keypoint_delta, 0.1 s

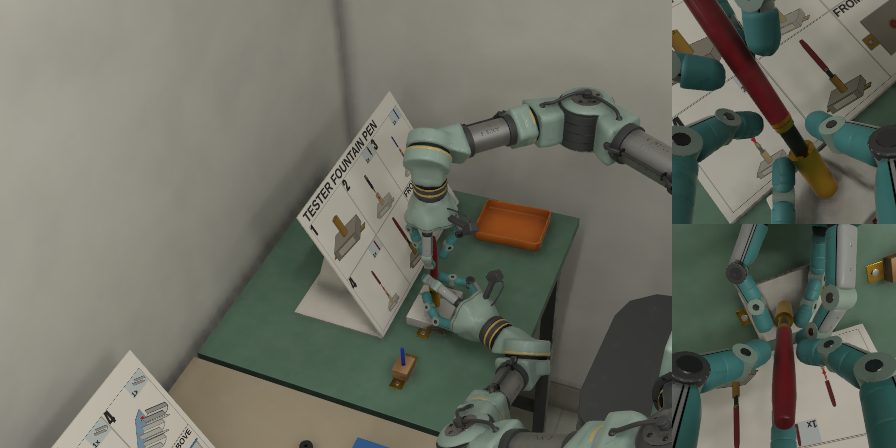R 69 1193 1246, 0 100 0, -97 0 -26, 22, tips 0 -19 147, 17 9 147, -17 9 147. L 68 1264 1236, -61 0 79, 79 0 61, 35, tips 0 26 147, 22 -13 146, -22 -13 146. Base. Camera 2166, -6 66 75, 100 9 0

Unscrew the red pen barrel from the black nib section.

R500500499491499498509499503t500505500i495498500m505498500 L500500499494499495507499506t500494500i497502501m503502501 B500500500
